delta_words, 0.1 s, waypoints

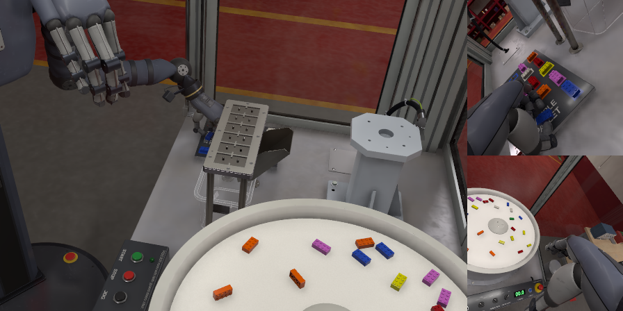R -153 343 586, 0 100 0, 68 0 -73, 96, tips 15 -12 123, 21 106 124, 4 106 125, -13 107 122, -28 104 102. L -17 986 1319, 2 100 -1, -92 2 40, 13, tips 17 -27 107, 17 -67 108, 6 -43 74, -10 -40 66, -22 -39 60. Base. Camera 1721, 4 62 78, 100 -6 0

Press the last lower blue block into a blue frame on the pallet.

R right 0 L right 0 tipaway 0 open 1t500500500i500500500m500500500r500500500l500500500 B500500500
